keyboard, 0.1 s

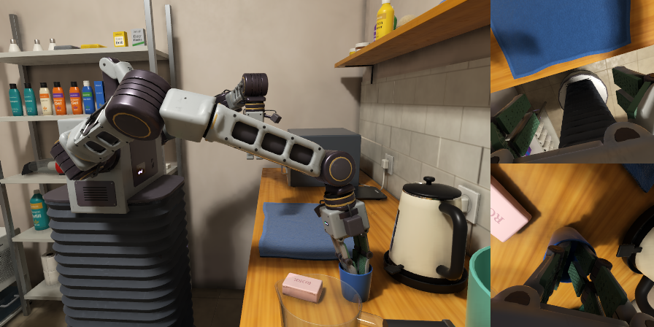R 233 366 594, 24 97 -7, 96 -22 18, 18. L 31 183 985, 0 100 0, -9 0 -100, 112. Camera 434, -1 21 98, 100 3 0

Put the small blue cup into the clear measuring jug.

R> a2 r9 s2 z2
